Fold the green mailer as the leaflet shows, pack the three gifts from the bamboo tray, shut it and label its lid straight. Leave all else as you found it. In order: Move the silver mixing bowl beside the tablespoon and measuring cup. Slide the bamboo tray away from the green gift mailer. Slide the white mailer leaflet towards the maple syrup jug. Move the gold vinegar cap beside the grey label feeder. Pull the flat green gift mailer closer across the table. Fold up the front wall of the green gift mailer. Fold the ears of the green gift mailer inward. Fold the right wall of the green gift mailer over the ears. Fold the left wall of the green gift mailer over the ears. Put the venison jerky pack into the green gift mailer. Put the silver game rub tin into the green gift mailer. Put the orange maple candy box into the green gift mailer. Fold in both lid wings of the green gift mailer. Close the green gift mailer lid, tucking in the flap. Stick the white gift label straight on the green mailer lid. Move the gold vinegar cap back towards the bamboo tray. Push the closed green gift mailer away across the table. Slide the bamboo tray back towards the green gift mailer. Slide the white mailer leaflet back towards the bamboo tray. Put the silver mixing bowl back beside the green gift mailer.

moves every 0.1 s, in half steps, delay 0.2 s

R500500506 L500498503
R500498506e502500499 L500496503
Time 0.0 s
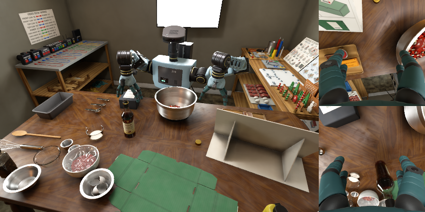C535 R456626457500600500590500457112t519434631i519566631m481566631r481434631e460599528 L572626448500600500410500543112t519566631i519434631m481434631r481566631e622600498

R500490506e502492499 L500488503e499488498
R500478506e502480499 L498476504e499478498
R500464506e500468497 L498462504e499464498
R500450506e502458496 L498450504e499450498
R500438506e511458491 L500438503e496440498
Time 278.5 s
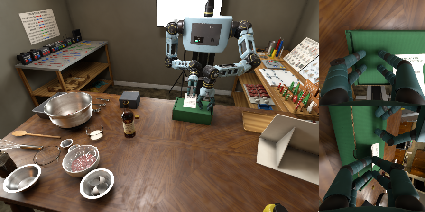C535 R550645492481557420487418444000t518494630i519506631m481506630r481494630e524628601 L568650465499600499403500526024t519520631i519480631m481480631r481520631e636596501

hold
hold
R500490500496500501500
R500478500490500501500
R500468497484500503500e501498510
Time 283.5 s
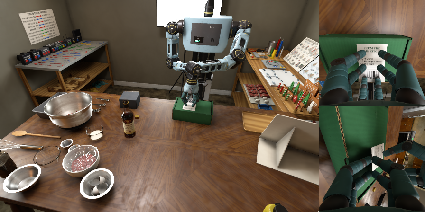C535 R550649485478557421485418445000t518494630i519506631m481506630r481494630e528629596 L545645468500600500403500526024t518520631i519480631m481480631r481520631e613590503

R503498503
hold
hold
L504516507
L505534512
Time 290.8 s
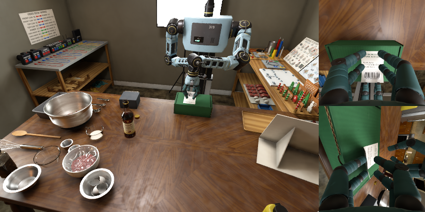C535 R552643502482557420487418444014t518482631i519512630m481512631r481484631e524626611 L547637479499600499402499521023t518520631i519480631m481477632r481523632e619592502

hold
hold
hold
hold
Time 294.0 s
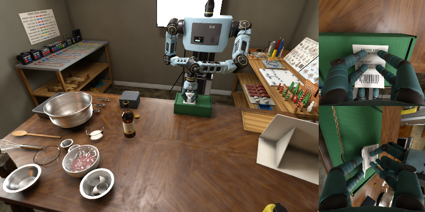C535 R552643504485557420489418444036t518474631i519526631m481526631r481474631e521626612 L546651486499600498402499520016t519518630i519485629m481487629r481513629e621599506

R505498512 Lt500500501i500498501m500496501r500503501
R506498513 Lt500501502i500496502m500495502r500504502
R505498512 Lt500502502r500504501
R505498512 Li500495502m500496501r500504501
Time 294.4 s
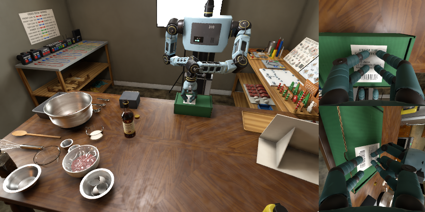C535 R552643506485557420489418444036t518474631i519526631m481526631r481474631e521626613 L546651486498600498402499520013t519516629i519487628m481487629r481513629e621599506

R503498510 Lm500496501
R504500507 Li500495502r500503501
Lt500502501m500496501
hold
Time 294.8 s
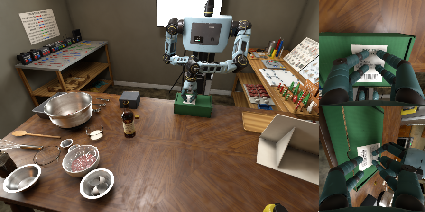C535 R553643508485557420489418444036t518474631i519526631m481526631r481474631e521625615 L546651486498600498402499520014t519517630i519486629m481485629r481516630e621599506

Li500495502r500503501
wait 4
R500500497
R502500496
hold
hold
hold
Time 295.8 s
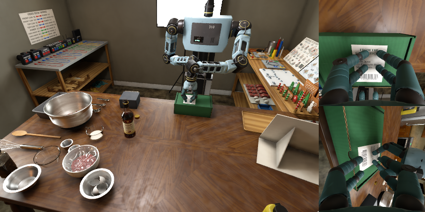C535 R553643508485557420489418444036t518474631i519526631m481526631r481474631e521625615 L546651486498600499402499520015t519517630i519486629m481484630r481517630e621599506

R468496514t500496500i500504500m500504500r500496500
R432492528 L507512502
R395488531496500501500e410466552 L510492505
R372488524493500501500e395454552 L512474514
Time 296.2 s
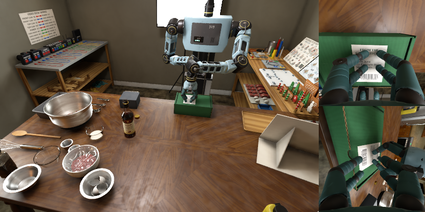C535 R551642508485557420489418444039t518472631i519528631m481527631r481473631e520625615 L546651486498600499402499520015t519518630i519486629m481484630r481517630e621599506

R358488512490500503500 L515468540t499501501m500498501
R352488504487500503500 L517472564t499501501i500496501m500498501r500502501e521508500
R349486501485502504500 L518494568r500501500
R354488497485502504500e401420526 L514516557i500498500r500501500
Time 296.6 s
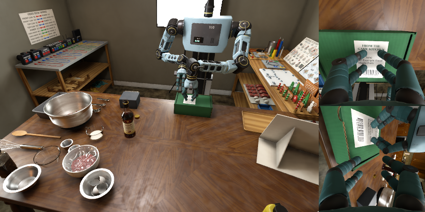C535 R531641511485555418490416446044t518470631i519530631m481529631r481470631e505619623 L548648489499600499402500520021t519519631i519482631m481481631r481519631e622600506

R392490496e433440517 L510532533
L504536517
L504528507
hold
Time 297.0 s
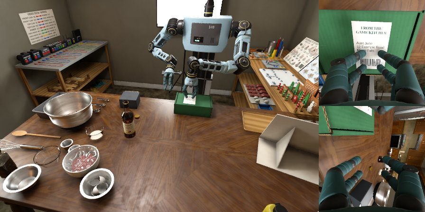C535 R511639511484549414491413452044t518470631i519530631m481530631r481470631e489607627 L549650497500600499402500520024t518520631i519480631m481480631r481520631e625602507

hold
L505516503t500501500
Li500500501
Lt500501501
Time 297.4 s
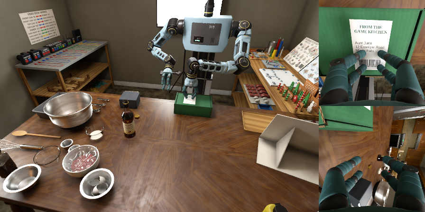C535 R509639511483548414491413452044t518470631i519530631m481530631r481470631e487605627 L549651497499600498402499520023t518519631i519480630m481480631r481520631e625603507

Lt500501501
hold
R501498502 Lt500502501
Lm500498500
R501498502
Li500499502m500498501
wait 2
R502498499
R497490487493502498500 Lt500502501
R488472471481504495500e502508493
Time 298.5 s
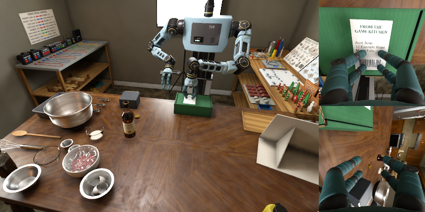C535 R509639511483548414491413452044t518470631i519530631m481530631r481470631e487605627 L550651497499600498402500520023t519520631i519481631m481480631r481520631e625603507

R477450448464504491500e504514486
R469426426449504486500e505520478 Li500498502
R465402412436500483500e508528469
R464384402427492478500e512534458
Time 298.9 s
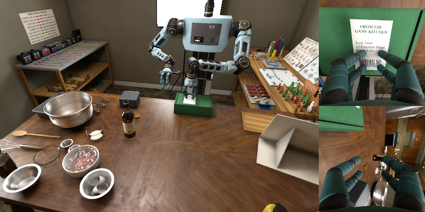C535 R507634506483539410487408462044t518470631i519530631m481530631r481470631e487606626 L550651497500600498402500520023t519520631i519481631m481480631r481520631e625603507

R472372401425480477500e514538449
R481374403430466476500e517542439 Li500497501
R491390408444454474500e519544429 Li500497501
R495420413465446474500e520544418 Lt500501502i500496502
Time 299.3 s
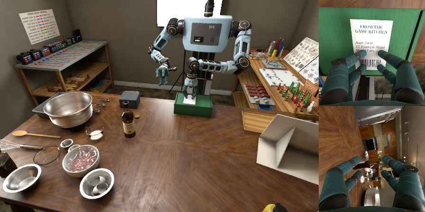C535 R502616491489505401477403497044t518470631i519530631m481530631r481470631e488611621 L550651497500600498402500520023t519520631i519481631m481480631r481520631e625603507

R492460416494444474500e521540410
R477504417524450472500e521534401
R457544421553462466500e519528395 Lt500503501m500499500
R432580429576478460500e516518392
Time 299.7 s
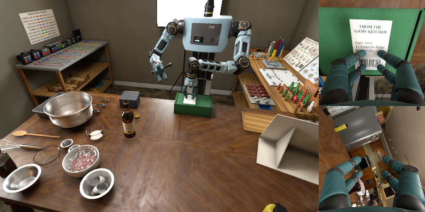C535 R501603477515486402463407508044t518470631i519530631m481530631r481470631e491617609 L549651497499600498402500520023t519519632i519480631m481479632r481520631e625603507

R409604441595500451500e514510392
R390618459607522444500e512502393 Lm500500499
R384618480612542440500e513496398 Li500496501
R386612502610558439500e514490402 Lm500501500
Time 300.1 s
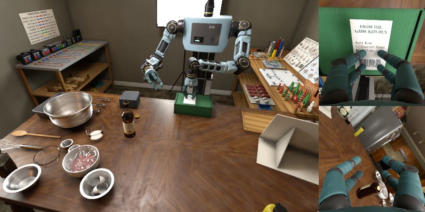C535 R492615466528516406446421470044t518470631i519530631m481530631r481470631e494621593 L549651497499600498402500520023t519520631i519481631m481479631r481520631e625603507

R397600521604568441500e513486410 Lt500503501
R412584535594572447500e513484419
R430566541579570454500e510482431 Lt500504501
R448550541566562463500e509484443
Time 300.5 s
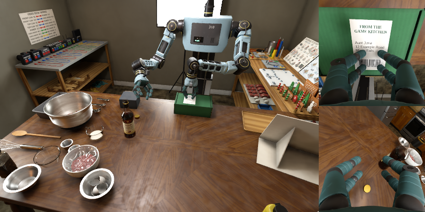C535 R474633466517559421417466456044t518470631i519530631m481530631r481470631e496620578 L549651497499600498402500520023t519519631i519480631m481479631r481520631e625603507

R466536534551550473500e508486457
R479522525536536483500
hold
R496504508510510497500 Li500496502
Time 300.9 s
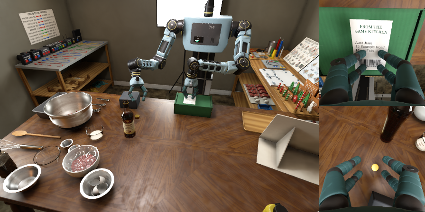C535 R466642473510580441402496479044t518470631i519530631m481530631r481470631e498618569 L549651497499600498402500520023t519520631i519480631m481480631r481520631e625603507

hold
R501500502 Lt500504501
Li500495502
hold
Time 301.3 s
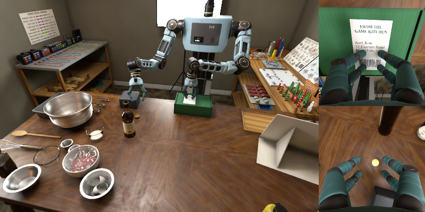C535 R465643474508584446401500485044t518470631i519530631m481530631r481470631e498617567 L550651497499600498402500520023t519520631i519481631m481480631r481520631e625603507

R502502499 L503514503
R498522488 L500496506497500500500
R495546473 L496478508491500502500
R492564462 L490482513487500503500i500494502
R492572460 L484494516485500504500t499500500i500499500
R493574464 L487514516t500497499i500503499
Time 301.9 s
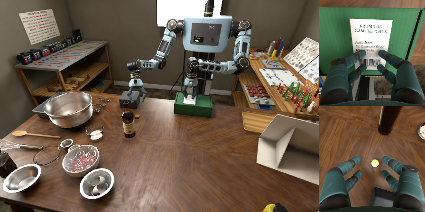C535 R464646472508584446401500485044t518470631i519530631m481530631r481470631e498617566 L549650498500600496402500520028t519522632i519478632m481480631r481520631e625603507

R495570470 L493528511
R498564479 L498526504i500503499
R500556487500500503500 L501518502
R500550494 L503500500
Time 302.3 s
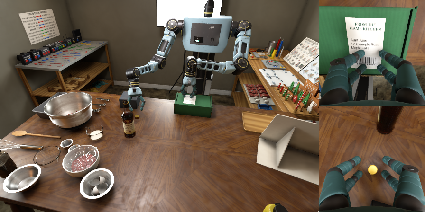C535 R463657466509584446401501485044t518470631i519530631m481530631r481470631e498614562 L547650499498599490402500520026t518521631i519478632m481480631r481520631e624603508

R502546499 L503482495502500499500m500501501
R501532502 L508474475504500499500r500501501
L514470452506500500500e506476479
L520480431507500499500
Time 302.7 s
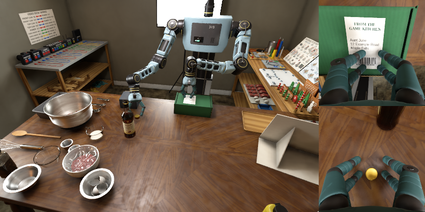C535 R462665465508584446401500485044t518470631i519530631m481530631r481470631e498613559 L547650499498600491402500520025t519520631i519480631m481480631r481520631e624603508

R504500502 L524490423507500499500
L520506434507500499500r500499500
L514520454
L509530477
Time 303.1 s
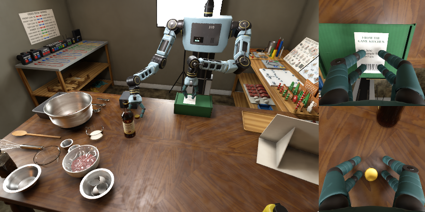C535 R462667465508584446401500485044t518470631i519530631m481530631r481470631e498613560 L549647491499600494402500520024t519520631i519480631m481480631r481521631e625600505

L505534490
L504526499
hold
hold
